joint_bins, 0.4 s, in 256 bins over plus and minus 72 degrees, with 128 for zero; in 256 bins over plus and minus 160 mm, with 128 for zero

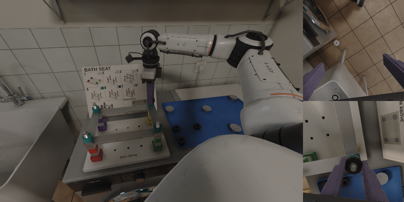R joints 120 65 -115 95 -78 92 -7, 456 -392 181, 0 0 -100, 57 -82 0, 33. L joints 118 52 -90 107 -67 105 -93, 400 240 286, 0 0 -100, -48 88 0, 128. Torso joints 387. Base. Head -46 37. Camera 131 -62 520, 56 -57 -60, -72 -70 0

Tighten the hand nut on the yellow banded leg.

130 128 125 128 129 127 206 47 128 128 128 128 128 128 128 255 128 128 128 128 128 128
